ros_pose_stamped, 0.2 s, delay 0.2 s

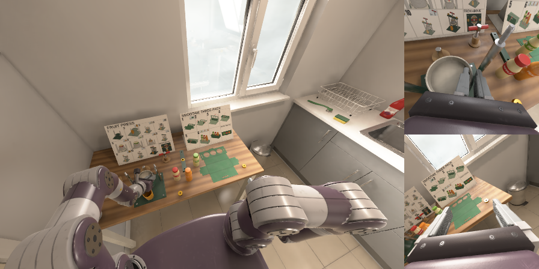R 210 -405 216, 92 -25 -29, -33 -90 -29, 94. L 494 125 106, 68 -36 -64, -46 -89 2, 16. Base. Camera 17 -28 870, 67 -24 -71, -34 -94 0
right_pose: {position: {x: 0.2097, y: -0.4048, z: 0.2157}, orientation: {x: -0.771, y: 0.227, z: -0.595, w: 0.016}}
right_gripper: {position: 0.0940}
left_pose: {position: {x: 0.4938, y: 0.1254, z: 0.1061}, orientation: {x: 0.880, y: -0.209, z: 0.412, w: 0.108}}
left_gripper: {position: 0.0158}
base: {forward: 0.0000, left: 0.0000, turn_left: 0.000}

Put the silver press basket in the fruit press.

right_pose: {position: {x: 0.2099, y: -0.4048, z: 0.2157}, orientation: {x: -0.771, y: 0.226, z: -0.595, w: 0.015}}
left_pose: {position: {x: 0.4934, y: 0.1252, z: 0.1412}, orientation: {x: 0.881, y: -0.209, z: 0.411, w: 0.107}}
base: {forward: -0.0001, left: 0.0000, turn_left: 0.000}
